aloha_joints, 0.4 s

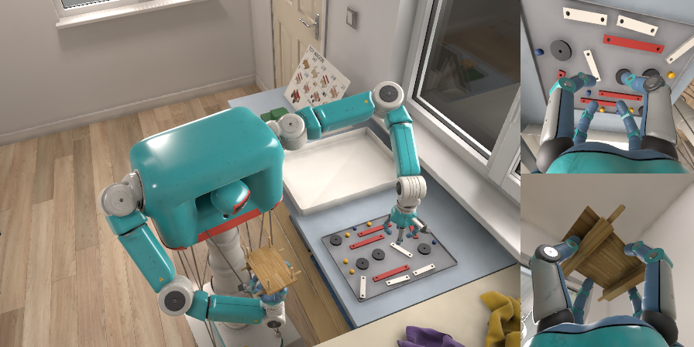R joints 43 1 -65 58 39 104 118, 384 0 303, -1 0 100, 100 0 1, 93, tips 0 -53 123, 39 0 123, 0 53 123, -41 0 124. L joints 71 95 -94 109 -86 61 -17, 369 487 126, 0 1 -100, 72 -70 0, 50, tips 0 35 124, 29 0 123, 0 -29 124, -28 0 123. Torso joints 474. Base. Camera 919 -254 1203, -66 31 -68, 48 88 -6
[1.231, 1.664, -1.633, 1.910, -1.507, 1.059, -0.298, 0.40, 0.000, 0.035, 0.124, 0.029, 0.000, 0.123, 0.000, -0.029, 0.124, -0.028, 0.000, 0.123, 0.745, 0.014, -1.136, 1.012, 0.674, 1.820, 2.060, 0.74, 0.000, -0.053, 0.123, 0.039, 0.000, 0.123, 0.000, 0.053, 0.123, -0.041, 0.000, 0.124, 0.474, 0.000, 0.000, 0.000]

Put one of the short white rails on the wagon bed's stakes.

[1.107, 1.581, -1.693, 1.749, -1.523, 0.893, -0.139, 0.28, 0.000, 0.025, 0.122, 0.021, 0.000, 0.121, 0.000, -0.020, 0.121, -0.020, 0.000, 0.121, 0.744, 0.015, -1.136, 1.016, 0.674, 1.818, 2.059, 0.62, 0.000, -0.012, 0.112, -0.009, 0.000, 0.094, 0.000, -0.002, 0.103, 0.009, 0.000, 0.096, 0.473, 0.000, 0.000, 0.000]
